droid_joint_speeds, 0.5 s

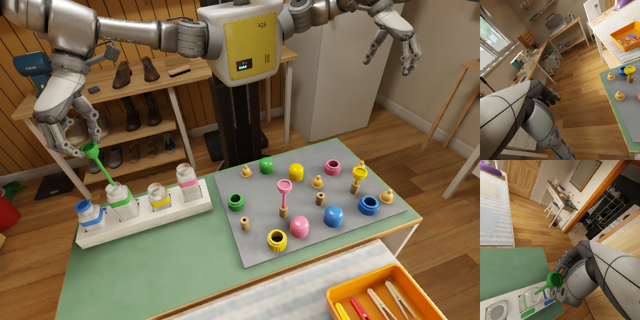R joints 92 111 -79 100 -103 82 -118, 500 -597 1122, 0 0 -100, 60 -80 0, 27, tips 15 29 134, 26 73 135, 7 70 135, -11 47 60. L joints 80 77 -57 143 72 -98 98, 530 241 1096, 0 0 -100, -96 -29 0, 104, tips 9 10 133, 25 -112 135, 7 -113 135, -11 -113 131. Torso joints 664. Base. Camera 1024 -445 1413, -70 26 -66, 42 90 -9

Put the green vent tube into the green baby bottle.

[-0.04, 0.04, -0.03, 0.03, 0.00, -0.07, 0.01, 0.88, 0.000, -0.002, 0.000, 0.000, 0.000, 0.000, 0.000, 0.000, 0.000, 0.000, 0.000, 0.000, 0.00, 0.00, 0.00, 0.00, 0.00, 0.00, 0.00, 0.00, 0.000, 0.000, 0.000, 0.000, 0.000, 0.000, 0.000, 0.000, 0.000, 0.000, 0.000, 0.000, 0.000, 0.000, 0.000, 0.000]
